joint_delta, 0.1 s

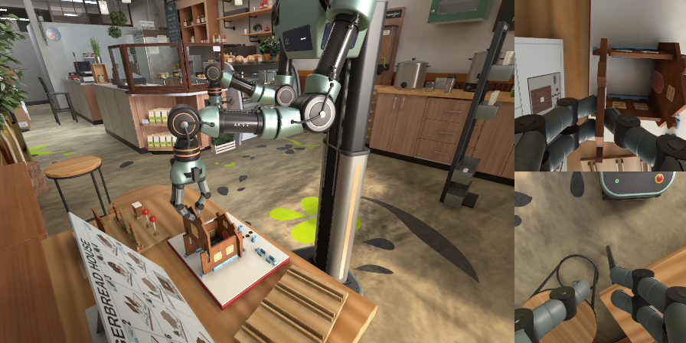R joints -2 -4 117 -5 -115 -92, 389 -223 259, 0 0 -100, 0 100 0, 17, tips 0 -18 146, 12 17 147, -12 17 147. L joints 17 8 80 5 -94 24, 523 304 187, 4 4 -100, -90 -44 -6, 0, tips 0 9 145, 12 -8 146, -12 -8 147. Torso joints 918. Base. Camera 493 872 546, -22 -88 -42, -97 26 -2

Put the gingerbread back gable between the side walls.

R500500500500500500501i500500500m500500500 L500497464497537497499t500484491i500512495m500516492 B500500500
